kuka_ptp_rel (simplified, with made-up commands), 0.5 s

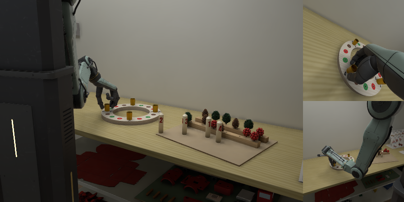R joints -19 12 96 -32 -89 56, 617 84 57, -1 0 -100, 75 -67 0, 34, tips 19 29 149, 30 82 150, 8 83 150, -13 48 74. Torso joints 647. Base. Camera -813 -559 506, 93 26 -26, 27 -96 1

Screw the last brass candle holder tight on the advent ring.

PTP_REL {A1 9.31, A2 -4.80, A3 6.25, A4 23.05, A5 13.55, A6 -41.53}
SET_ring({ring_x 0.0, ring_y 0.5, ring_z 1.9})
